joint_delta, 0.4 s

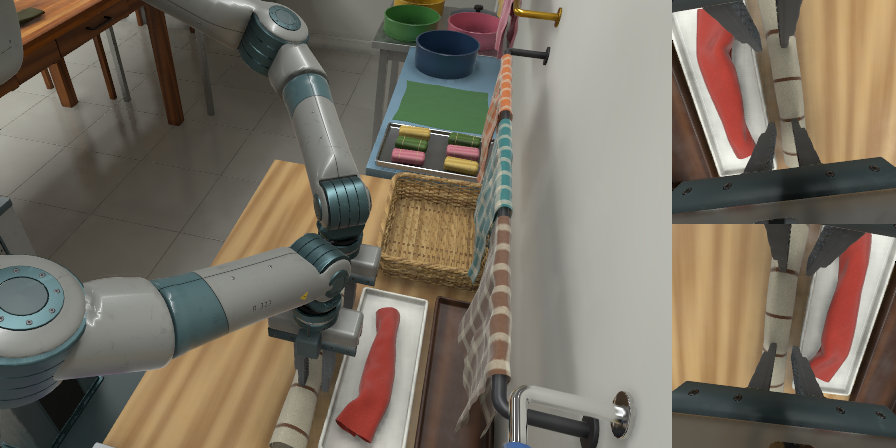R joints 64 16 -96 70 70 -70 -31, 640 -76 874, 0 0 -100, 100 0 0, 27. L joints 63 14 -94 69 69 -72 -31, 640 60 874, -1 0 -100, -100 0 1, 28. Torso joints 931. Base. Camera 764 -516 1616, -17 73 -67, 97 25 3

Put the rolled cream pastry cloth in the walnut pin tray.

R515520492578477490562521 L512542502584495478537506 B500500500
